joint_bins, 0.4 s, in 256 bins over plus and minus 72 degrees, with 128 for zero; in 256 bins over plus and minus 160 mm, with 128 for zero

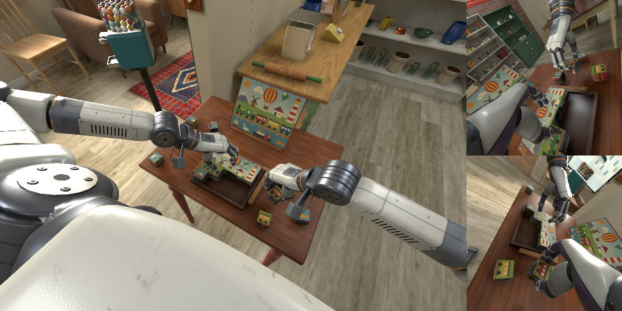R joints 60 26 -86 113 52 -56 17, 402 66 81, 0 0 -100, 31 95 0, 33, tips 15 21 124, 24 70 125, 6 69 125, -10 41 58, -21 40 53. L joints 48 87 -82 127 70 -17 1, 398 256 93, 9 -18 -98, -72 67 -19, 47, tips 15 -16 124, 24 -78 126, 7 -78 125, -10 -40 66, -21 -39 60. Torso joints 687. Camera 112 39 629, 50 31 -81, 53 -85 0

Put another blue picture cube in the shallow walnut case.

130 123 128 125 132 127 125 49 128 128 128 128 129 128 128 128 128 127 129 127 128 128 127 130 129 131 118 189 112 58 126 128 128 128 128 128 128 128 128 128 128 128 128 128 128 128 128
